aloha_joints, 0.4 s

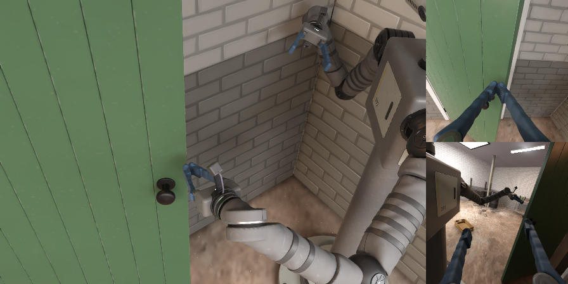R joints 5 27 38 134 -92 116 -90, 308 -228 1160, 14 99 -7, 93 -10 36, 124. L joints 42 50 -6 88 -100 83 -71, 648 336 1165, 57 -77 -28, -82 -57 -8, 0. Camera 544 1014 1934, 5 -71 -70, -100 -9 2
[0.727, 0.867, -0.110, 1.530, -1.749, 1.455, -1.243, 0.00, 0.090, 0.470, 0.667, 2.336, -1.608, 2.023, -1.570, 1.00]

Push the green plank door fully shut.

[0.955, 0.732, -0.315, 1.361, -1.925, 1.410, -1.169, 0.00, 0.090, 0.469, 0.668, 2.337, -1.607, 2.023, -1.570, 1.00]
